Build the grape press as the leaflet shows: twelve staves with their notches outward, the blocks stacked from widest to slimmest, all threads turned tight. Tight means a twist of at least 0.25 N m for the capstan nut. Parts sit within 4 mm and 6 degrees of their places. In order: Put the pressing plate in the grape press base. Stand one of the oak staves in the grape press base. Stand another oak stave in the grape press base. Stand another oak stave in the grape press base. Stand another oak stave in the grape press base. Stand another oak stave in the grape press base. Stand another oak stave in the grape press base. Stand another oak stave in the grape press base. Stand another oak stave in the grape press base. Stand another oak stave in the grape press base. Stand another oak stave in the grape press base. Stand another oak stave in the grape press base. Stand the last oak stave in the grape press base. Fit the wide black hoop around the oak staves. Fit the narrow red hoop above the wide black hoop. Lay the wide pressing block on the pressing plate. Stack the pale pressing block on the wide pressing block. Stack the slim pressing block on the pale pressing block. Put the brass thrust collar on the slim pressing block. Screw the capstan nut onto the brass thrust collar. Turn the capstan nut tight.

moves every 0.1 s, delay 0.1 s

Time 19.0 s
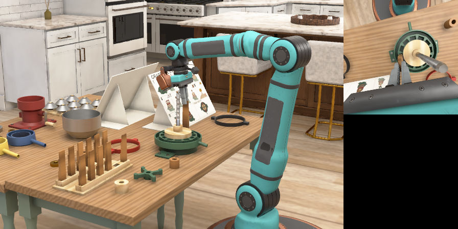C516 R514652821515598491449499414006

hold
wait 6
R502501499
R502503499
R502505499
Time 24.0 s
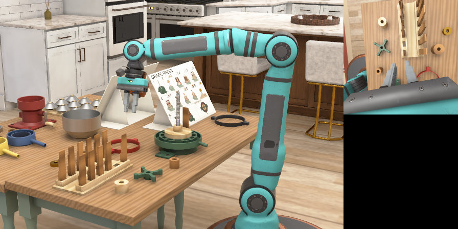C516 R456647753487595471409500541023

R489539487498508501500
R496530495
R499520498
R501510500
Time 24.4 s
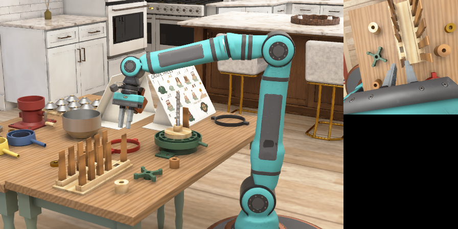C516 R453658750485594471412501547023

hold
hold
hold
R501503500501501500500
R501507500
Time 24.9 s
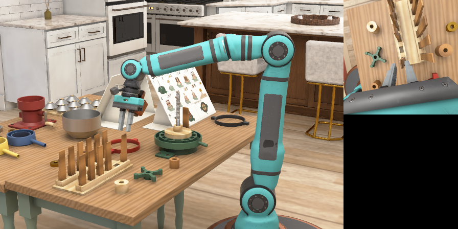C516 R453660750485594471412500547023

R501513501501501500500
R500516501
R501514501
R501510500
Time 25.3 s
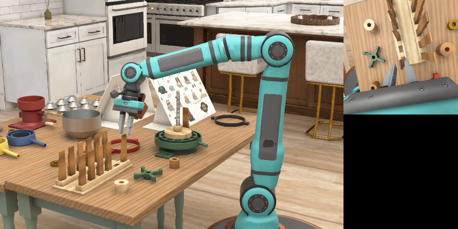C516 R453664750484595472413500548023

hold
R501501500500500500477
hold
hold
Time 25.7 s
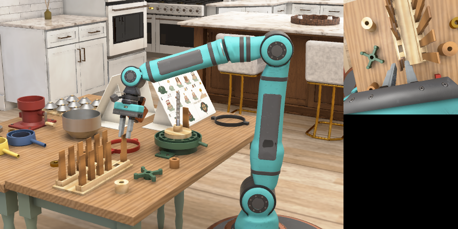C516 R453667750484595472413500549010

hold
R501498500
R501491500
R501482500
R501469500
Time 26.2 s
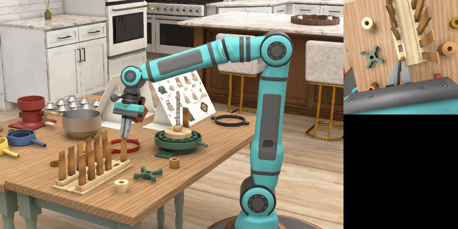C516 R453665750485595472413500549006

R501458500500501501500
R505445505500503500500
R511437512500506500500
R521440527500511500500
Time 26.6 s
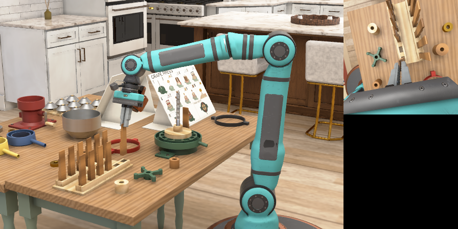C516 R453653751484595472413500550006

R531449540500517500500
R539464552500522500500
R544476558500525500500
R546487561501526500500
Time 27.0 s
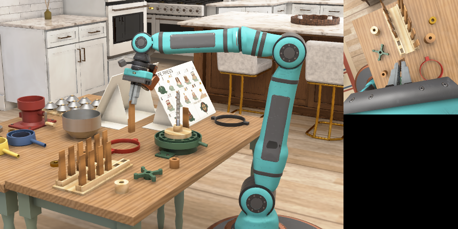C516 R464633765478594476426500567006

R548492563501527500500
R548494563501528500500
R548495564501528500500
R549496564501528499500
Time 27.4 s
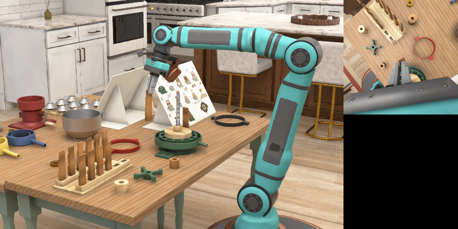C516 R481630788471594484452500588006

R549500564501527499500
R548508562501527499500
R545518559501525499500
R537531548501521499500
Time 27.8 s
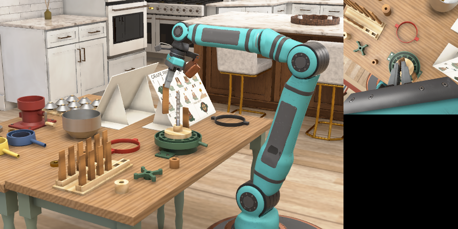C516 R495630807467594493479500598006

R528541536501516499500
R517544521501510499500
R510540511
R504530504501502500500
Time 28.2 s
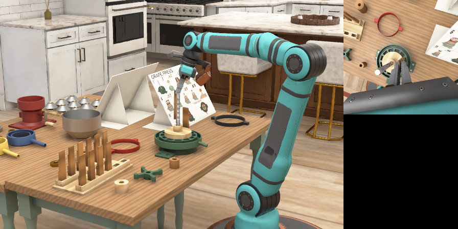C516 R506644822467595500501500600006

R502520501
R501510500
hold
hold
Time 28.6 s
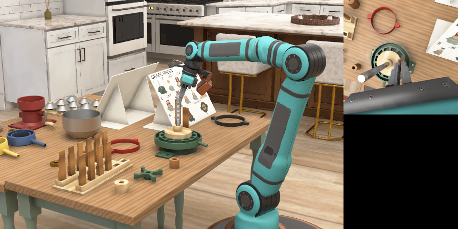C516 R506651822467594501502499600006

hold
hold
hold
R501499499
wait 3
R501500500
R501502499499500500500
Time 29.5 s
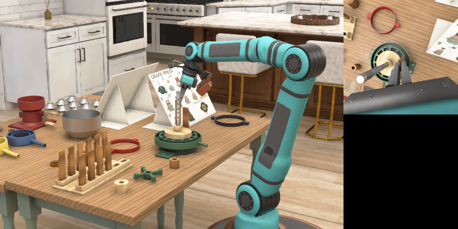C516 R506652822467595501502499600006

R501505499
R501506499
R501506500499500500500
R501506500
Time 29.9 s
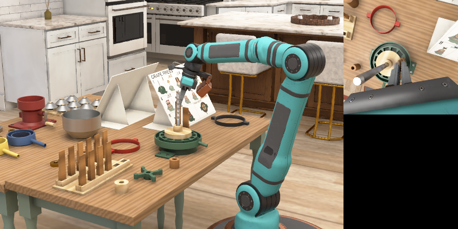C516 R506654822467595500502500600006

R501506500
R501505499
R501505499
R501506500
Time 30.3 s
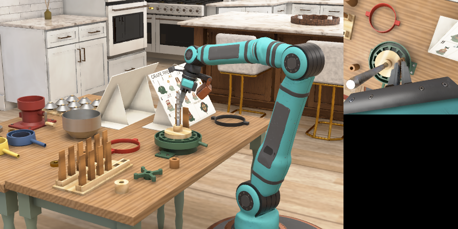C516 R506656822468595500502501600006

R501506500499500500500
R501506500
R501506500
R501505500
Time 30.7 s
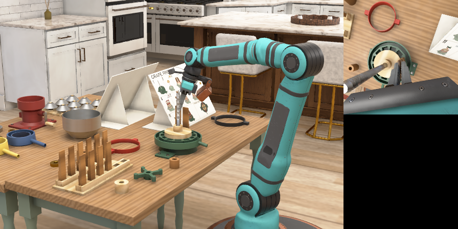C516 R506658823468595499502502600006

hold
hold
R501499500
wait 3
R501499499500500500517
hold
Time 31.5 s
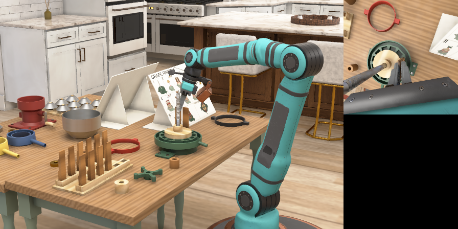C516 R506659823467595499502502600006

hold
hold
hold
R500493500
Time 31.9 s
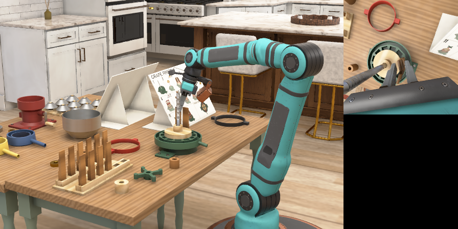C516 R507659823468595498502502600023

R500486500
R498472498500499500500
R496460495500497500500
R486452487500493500500
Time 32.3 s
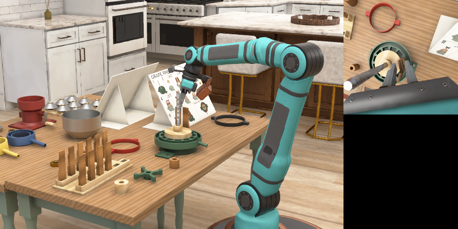C516 R506653822468595498501502600023

R475452477500489500500
R461462467500484500500
R452473459500479501500
R445487454500476501500
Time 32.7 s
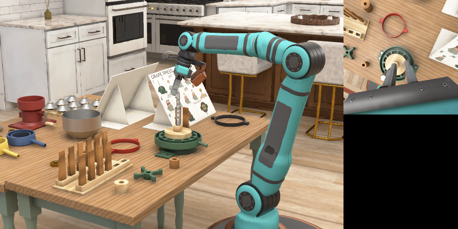C516 R498639816468595495490502599023

R443495451500475501500
R442500450500475501500
R443502450500475501500
R443503450499475501500
